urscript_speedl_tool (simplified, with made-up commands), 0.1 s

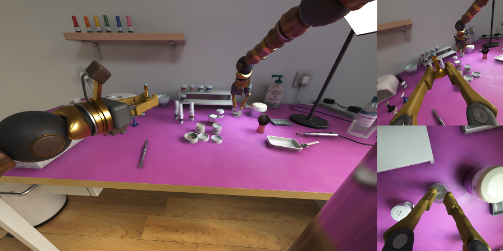R 274 221 659, 13 97 22, 87 0 -50, 18. L -109 99 333, 50 0 87, 87 0 -50, 22. Camera 282, 1 47 88, 100 -1 0

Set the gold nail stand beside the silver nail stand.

right: speedl(in_tool([0.007, -0.015, -0.146, -0.01, -0.04, 0.07]), a=5)
right: rq_move(164)
left: speedl(in_tool([0.000, 0.000, 0.000, 0.00, 0.00, 0.00]), a=5)
left: rq_move(227)
